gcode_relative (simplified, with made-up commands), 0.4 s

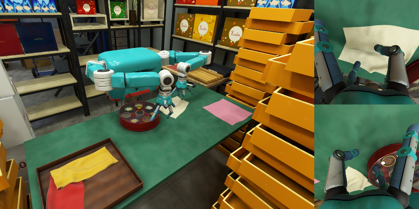R 511 -70 120, 0 0 -100, -98 -21 0, 50, tips 0 -31 123, 95 0 109, 0 32 123, -96 0 108. L 343 220 71, 0 1 -100, 95 -32 -1, 50, tips 0 32 123, 96 0 109, 0 -31 123, -90 0 114. Base. Camera 1097 -560 648, -68 52 -52, 59 81 4

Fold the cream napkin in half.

T1 G91 G1 X0.0 Y0.0 Z0.0 A0.0 B0.0 C0.0 S50.4
T2 G91 G1 X-3.4 Y22.2 Z-4.3 A0.0 B0.2 C15.3 S49.8
